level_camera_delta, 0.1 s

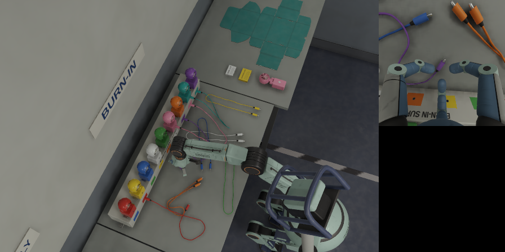R -115 1822 746, 1 100 1, -73 1 -68, 32, tips 0 -24 132, 21 12 132, -20 12 132. Base. Camera 1868, -4 88 47, 100 4 0

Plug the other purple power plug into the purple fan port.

R488517502500500501499t500500500i500501500m500500500
